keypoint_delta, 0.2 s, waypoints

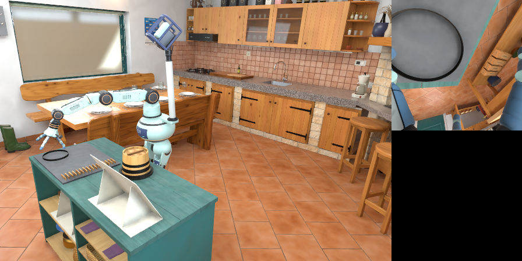R -1034 805 1794, -31 92 -22, -76 -38 -52, 142, tips 0 -109 127, 96 55 129, -96 55 128. Base. Camera 897, 1 34 94, 100 -3 0

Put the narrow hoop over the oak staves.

R493503499498500500497498503t500500500i499500500m500500500
